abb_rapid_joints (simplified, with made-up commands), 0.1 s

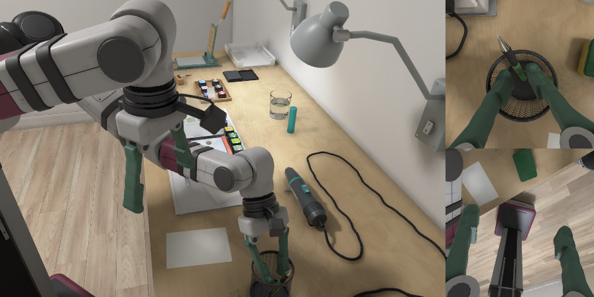R joints 105 -4 10 -158 107 -151, 522 76 341, 0 0 -100, 0 -100 0, 100. L joints 53 11 46 28 -70 -25, 665 203 88, 43 -28 -86, -50 -86 3, 19. Torso joints 736. Camera 807 -214 666, -44 70 -56, 85 53 0
T_ROB_R: MoveAbsJ [105.0,-4.1,10.5,-157.6,106.8,-151.2], v10, fine, tool0;
T_ROB_R: g_MoveTo 100.0;
T_ROB_L: MoveAbsJ [52.9,11.5,46.0,28.0,-69.7,-24.8], v10, fine, tool0;
T_ROB_L: g_MoveTo 18.8;
Set_torso [735.8];

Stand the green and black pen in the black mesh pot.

T_ROB_R: MoveAbsJ [104.5,-4.1,11.7,-157.7,107.5,-150.9], v50, fine, tool0;
T_ROB_L: MoveAbsJ [49.7,12.5,56.2,27.8,-76.3,-22.1], v500, fine, tool0;
